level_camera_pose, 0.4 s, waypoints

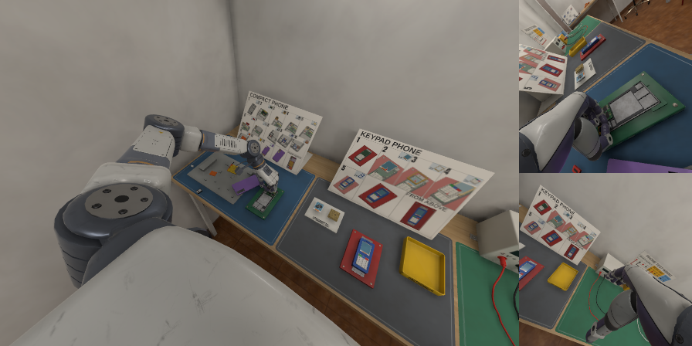R 554 273 -64, 0 100 0, 62 0 78, 96, tips 15 -12 123, 21 106 124, 4 106 125, -13 107 122, -28 104 102. L 38 675 463, 0 100 0, -84 -1 54, 0, tips 17 -39 105, 19 -51 107, 6 -43 75, -10 -41 66, -22 -39 60. Head 39 50. Camera 1539, 0 76 64, 100 0 0
R638568234500600500562500578096t500500500i500500500m500500500r500500500l500500500 L510669366500600500416499554000t500500500i500500500m500500500r500500500l500500500 E500500

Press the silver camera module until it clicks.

R639568235500600500562500578096 L509672366499600500416499554000t501492496i501507496m500500496r500500497l502500496
